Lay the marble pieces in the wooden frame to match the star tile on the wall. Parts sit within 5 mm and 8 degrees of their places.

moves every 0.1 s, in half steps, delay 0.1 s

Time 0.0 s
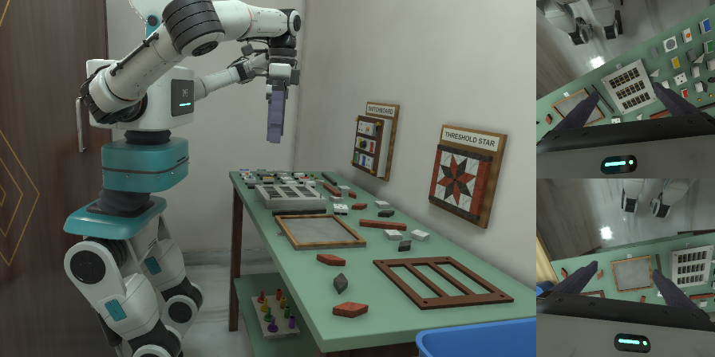C514 R507533478500600500509500600128e468478416 L506544562500600500508500600128e475489629

hold
B500500495
B500500484
B500500468
R500500497 L500500497 B500500453
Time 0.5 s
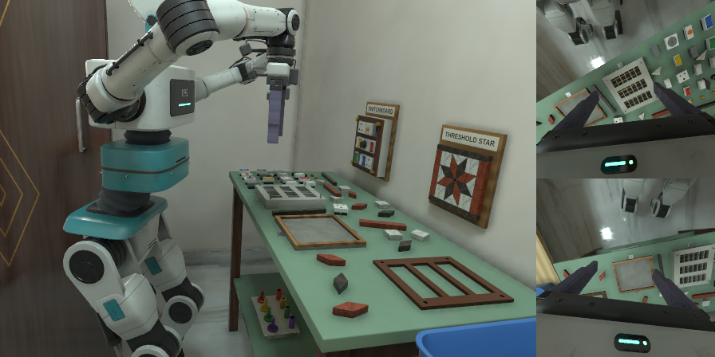C514 R506533475500600500512500599128e466478414 L507544559500600500512500599128e477489628

R499500496 B500500442
L500500497 B500500436
B500500433
B500500433
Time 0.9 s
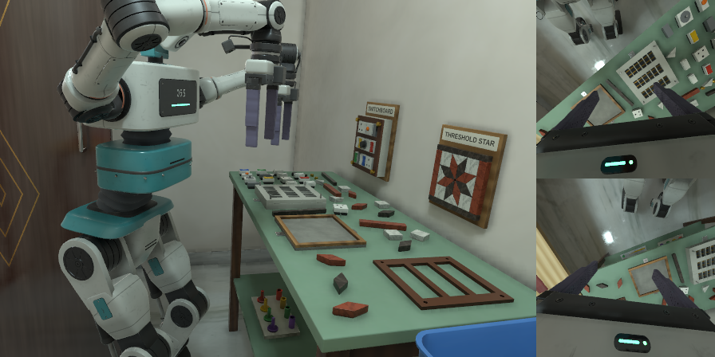C514 R496533457500600500530500595128e447478405 L513544539500600500530500595128e495489614

B500500438
B500500448
B500500460
B500500474
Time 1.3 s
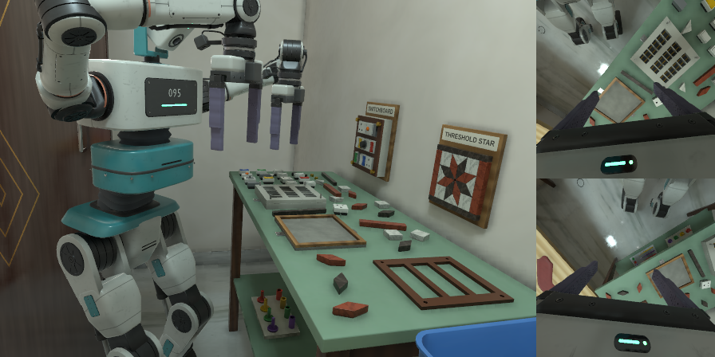C514 R484533441500600501547500588128e425478399 L515544519500600500546500589128e511488595

R501500502 L500500503 B501500490
R502500503 L501500504 B510500499
B524500502
B538500501
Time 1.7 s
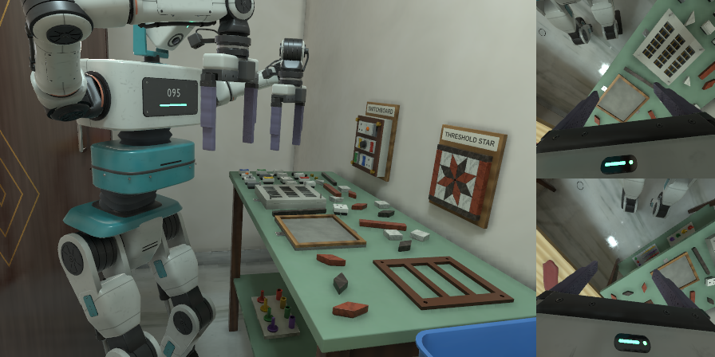C514 R483532438500600500549500587128e421478398 L517544515500600500549500587128e516489589

B544500500
B542500500
B530500500
B513500501
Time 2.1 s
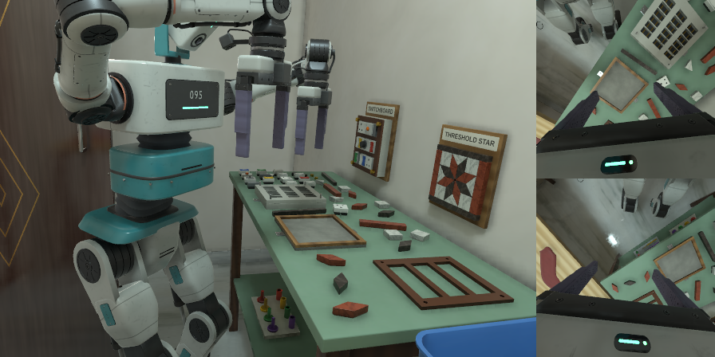C514 R501533429500600500549500587128e436478389 L534544506500600500549500587128e531489581

B501500509
B498500526
B498500543
R506502501 L504502502 B500500553
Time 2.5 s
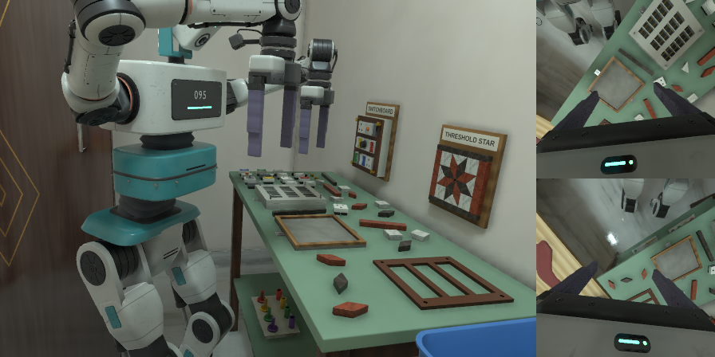C514 R505533433500600500544500590128e444478388 L534544511500600500544500590128e531489583

B500500554
B500500546
B500500531
R499500498
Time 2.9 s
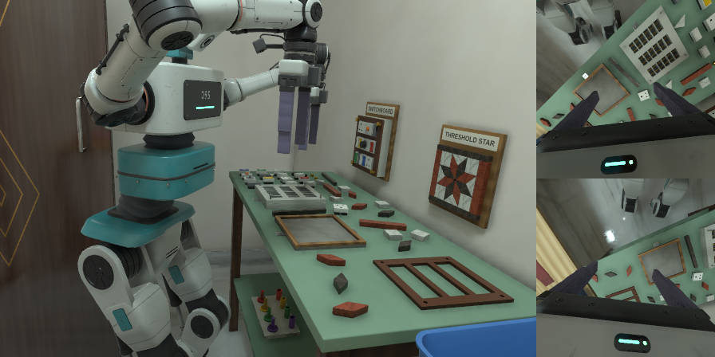C514 R516533446500600500530500595128e462478393 L532544528500600500530500595128e518489599

L499500496
hold
R499500498
L501500502
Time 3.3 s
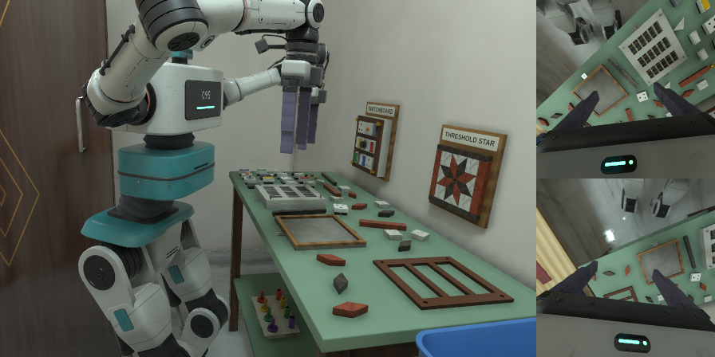C514 R516533446500600500530500596128e464478394 L532544528500600500529500596128e516489601

hold
hold
R486508488500506500500 L504508517500504500460
R470520475500512500500 L512518538500510500460
R453532457500520500500 L521530561500516500460
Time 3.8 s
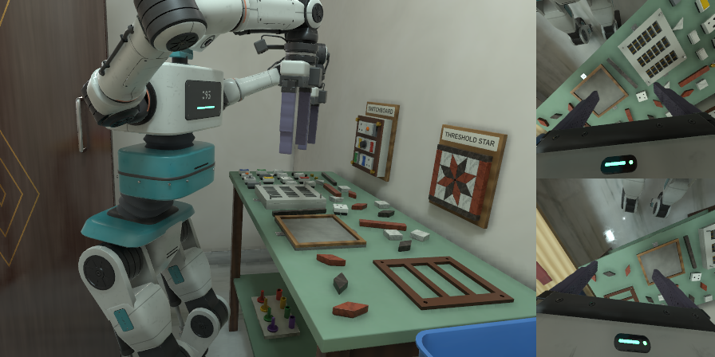C514 R515534445500600500531500595128e463479392 L533545530500600500531500595128e516489602

R438542443500528500500 L529540580500522500500
R424550433500534500500 L532548595500526500500
R417554426500536500500e403538441 L535552605502528499460
R415556423500536503500e395544447 L537552608502530499460
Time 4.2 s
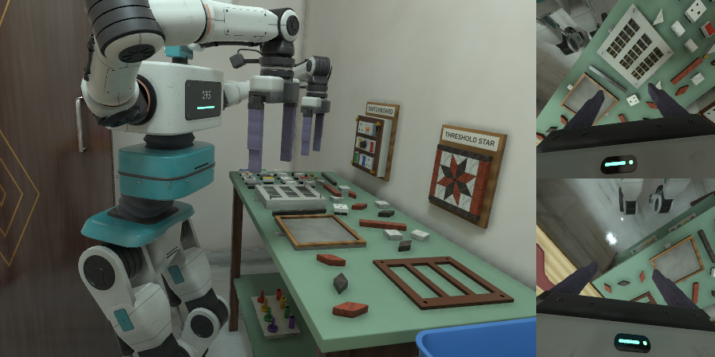C514 R502543433501600500550499587128e449485380 L539553547499600499545501589092e508499615

R416554425500536503500e394554457 L538554607502530499460
R420546427498536501500e392558468 L538554607502530499473
R423534432498534501500 L537554608502530499500
R437518444500528503500 L538554610502532499500
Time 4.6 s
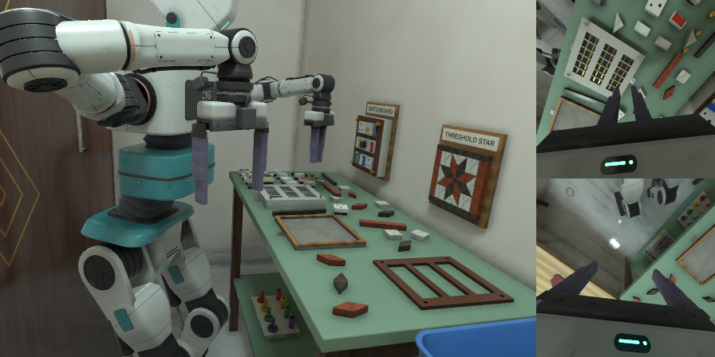C514 R483554417501600500572499569128e424497370 L547565571499600499565501576026e496507626

R453506457500520503500 L540552609500532497500
R473500472498512501500 L540554609502530499500
R487498485498506501500 L538552607503530498500
R494498492 L540538606500530497500
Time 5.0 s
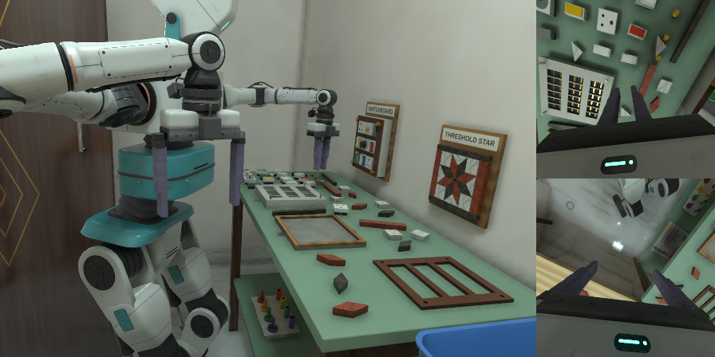C514 R472557407501600501583499556128e409506369 L555578595499600499581501559026e489512630

L538524607500530497500
R500500500 L527516605502530499500
L519510601502530499500
Re500500500 L527512598500530497500e518492490
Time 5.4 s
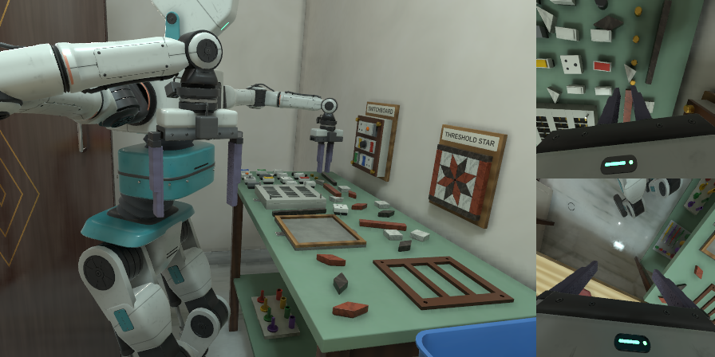C514 R472557406500600500583500556128e408506369 L562584620499600499592501539026e488513631

L541518593500528497500
L546522580503522498500
L538524561503518498500
L526516538502512499500
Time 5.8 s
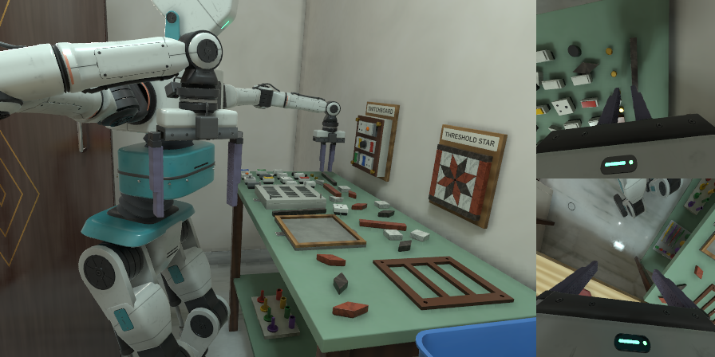C514 R472557406500600500583500556128e408506369 L569588640499600499598501520026e496512627

L515510519502506499500
hold
hold
hold
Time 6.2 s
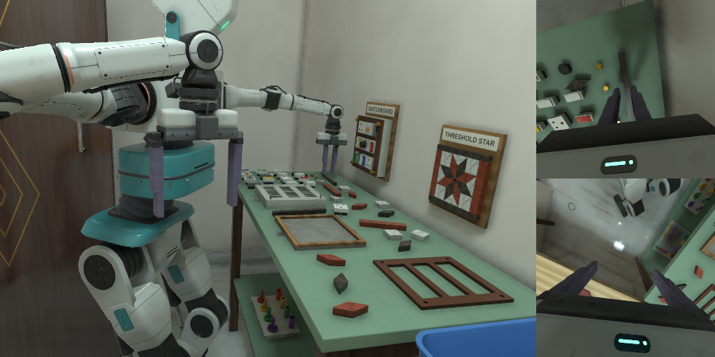C514 R472557406500600500583500556128e409506369 L572591646500600500599500514026e502513622

hold
hold
L501516502
L504532502
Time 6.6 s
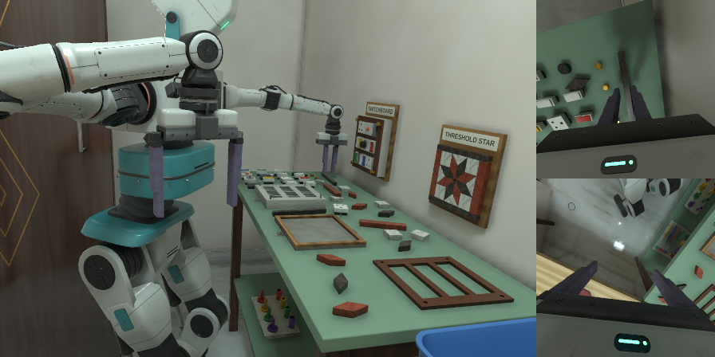C514 R472557406500600500583500556128e409506369 L572591646500600500599500514026e501513623

L504530499
L503516500500500500475
L500506500
hold
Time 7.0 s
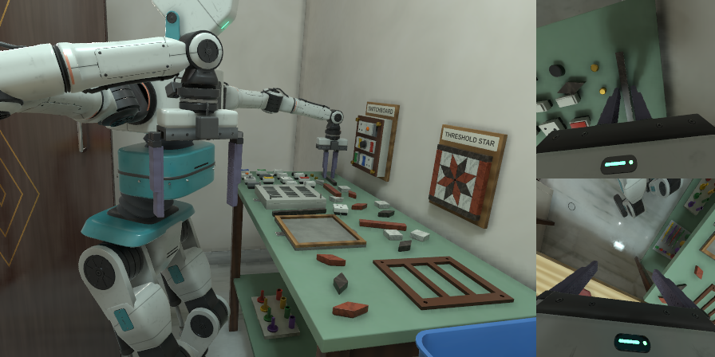C514 R472557406500600500583500556128e409506369 L573597646500600500599500514026e503515621

hold
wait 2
L500498500
L500488500
L500476500
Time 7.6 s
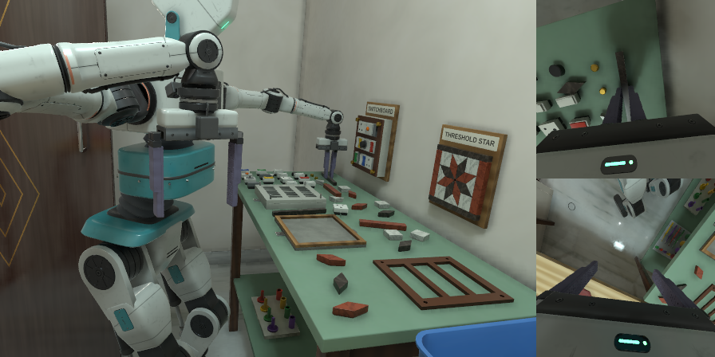C514 R472557406500600500583500556128e409506369 L573596646500600500599500514014e503515621

L500462500
L498454497
L485450479
L472452456
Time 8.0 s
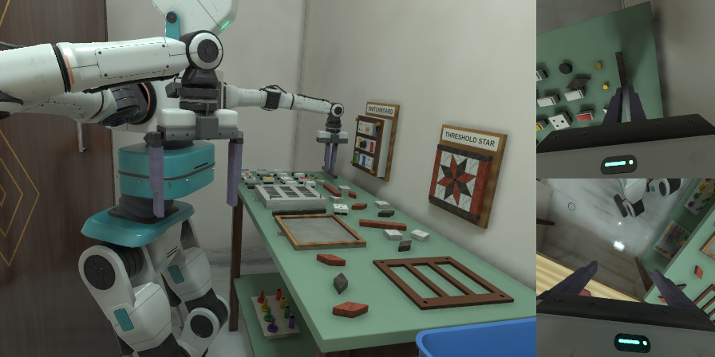C514 R472557406500600500583500556128e409506369 L572588645500600500599500514014e502513623

L464468430498502501500
L465486408498504501500
L488494396498504501500
L509492391498504501500
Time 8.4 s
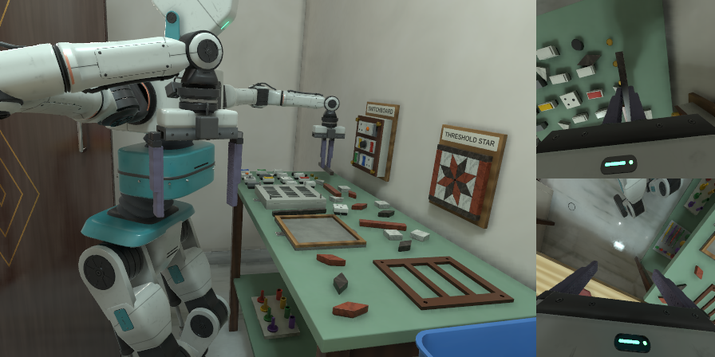C514 R472557406500600500583500556128e409506369 L565582629501600501599499513014e490512630

Re498500501 L511496387498506501500e527488483
L503500386e526486484
L493498385498504501500
L485500384498504501500
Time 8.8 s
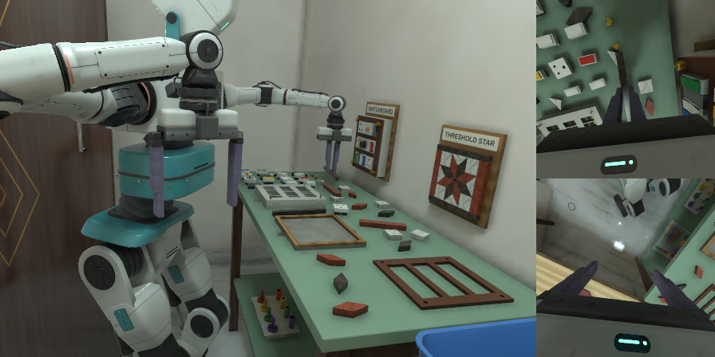C514 R472557406500600500583500556128e409506369 L567581604500600501600500509014e495510627

L485500384497504500500
L485500384498504501500
L484498382498506501500e542488466
L482500383e542486463
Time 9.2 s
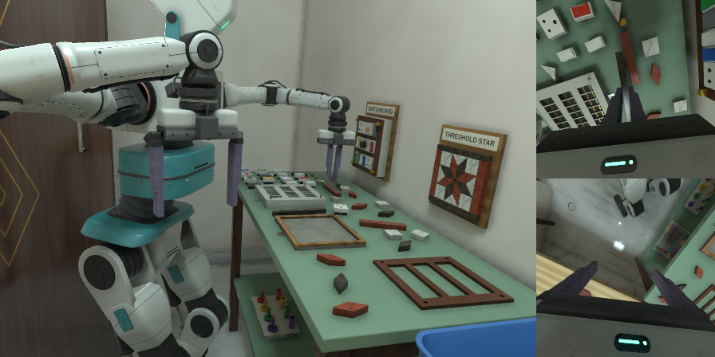C514 R472557406500600500583500556128e409506369 L563581578500600500600500506014e502509622

L483498385500504500500e545486456
L485500384500504500500e551488444
L485498384498504501500e549490441
L485498384497504500500e547488435
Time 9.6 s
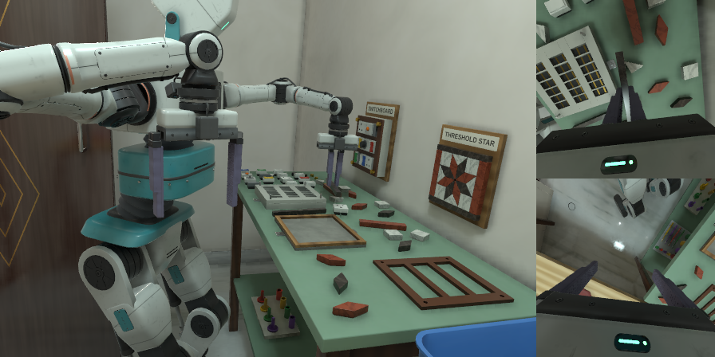C514 R472557406500600500583500556128e409506369 L560581552500600501600500503014e512506612

L483500385497506500500
L483500385
L485498384500504500500
L485498384500504500500e537492406
